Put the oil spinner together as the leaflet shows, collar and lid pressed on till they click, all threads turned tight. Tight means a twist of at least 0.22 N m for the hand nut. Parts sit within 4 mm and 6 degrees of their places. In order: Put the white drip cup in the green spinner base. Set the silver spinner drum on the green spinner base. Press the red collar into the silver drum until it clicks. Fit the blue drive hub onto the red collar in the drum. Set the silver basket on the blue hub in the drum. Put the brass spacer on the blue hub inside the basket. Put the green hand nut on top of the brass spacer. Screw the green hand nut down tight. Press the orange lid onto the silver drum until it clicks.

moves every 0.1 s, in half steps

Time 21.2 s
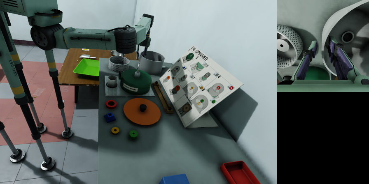C536 R520603497500600500599500513025e493550411

hold
hold
hold
hold
hold
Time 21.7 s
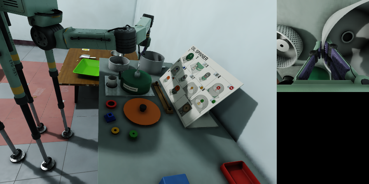C536 R520603497500600500599500513006e493550411

hold
R500486500
R500464500
R500440500
R500424500
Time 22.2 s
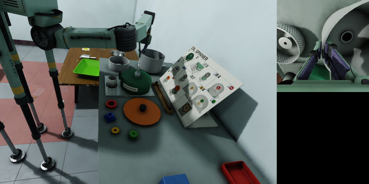C536 R520597497498600500599502513006e493547412

R500422500
R500432500
R500456500
R501478502
hold
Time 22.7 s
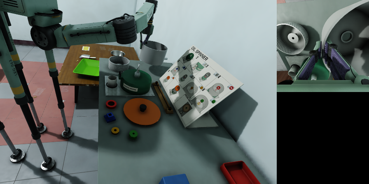C536 R520583497499600500599501513006e491540414

hold
hold
R499486505500512496500
R500474512500526496500
R498466517502532496500
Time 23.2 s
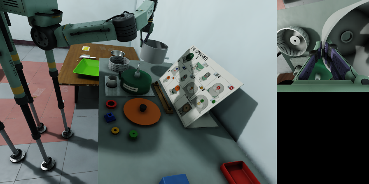C536 R520580499499600500600501500006e491538415

R499466519502536496500
R503468517501536497500e498484524
R505468513501536497500
R505468513501536497500
R506466510499536498500
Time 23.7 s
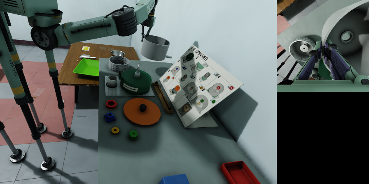C536 R521572503499600501594501466006e490534420

R507468508499536498500
R509470507501536497500
R509470504500536496500
R510472501498536497500
R509474499499536498500
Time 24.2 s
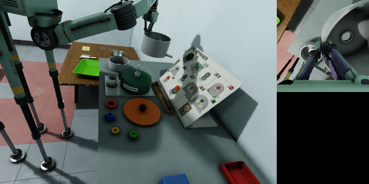C536 R523565504499600501577501437006e488529424

R511476498499536498500
R512476493499536498500
R511478491498536497500
R512480488496538498500
R511482487497536499500
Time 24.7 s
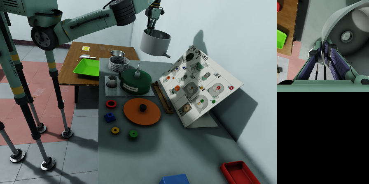C536 R527560502499600500550501414006e486525426

R512484486499536498500
R513486483497536499500
R509488481497536499500
R509490481497536499500
R510490478496536498500
